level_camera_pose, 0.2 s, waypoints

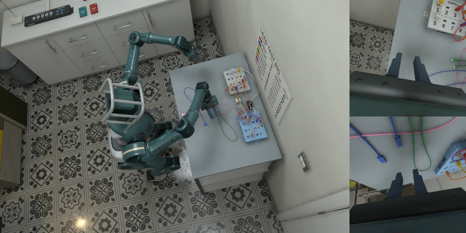R -13 1615 682, 25 79 -56, 95 -8 31, 25. L -89 1524 1070, 43 90 8, 20 -1 -98, 29. Base. Camera 1699, -15 91 39, 99 16 0
R497904420525579444595492531025 L478881518543590508520499402029 B500500500

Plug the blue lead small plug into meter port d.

R496910425525577442593498537025 L478881517543590508520500402029
